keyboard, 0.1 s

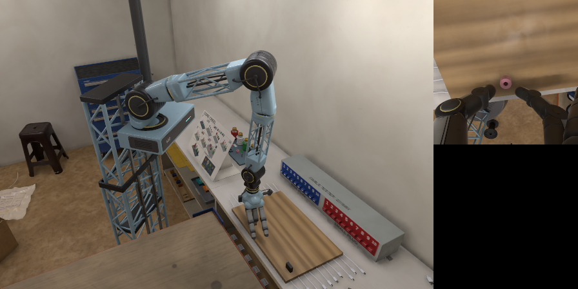R 138 1093 1067, -1 100 1, 24 1 -97, 35, tips 0 -30 176, 30 124 157, 0 28 178, -30 125 157. Base. Camera 1156, -1 53 85, 100 2 0

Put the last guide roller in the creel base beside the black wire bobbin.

> d2 f5
